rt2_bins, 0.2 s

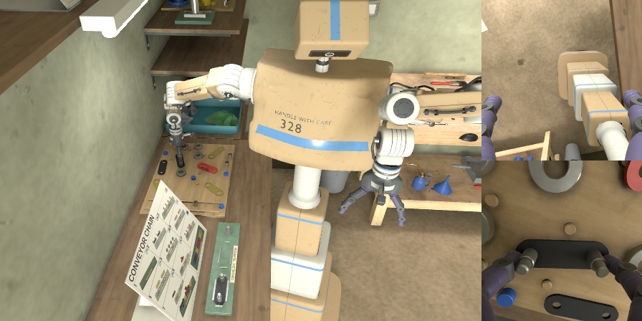R -188 -634 35, 0 0 -100, 85 52 0, 85, tips 0 -51 146, 0 51 147. L 356 200 444, 0 0 -100, 0 -100 0, 126, tips 0 75 146, 0 -74 147. Base. Camera 1092 77 1160, -74 -23 -63, -29 96 0

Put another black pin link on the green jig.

0 129 129 141 128 128 128 112 128 128 128 128 128 128 128 128 128 128 128 128 0 128 128 128 128 128 128 128 128 128
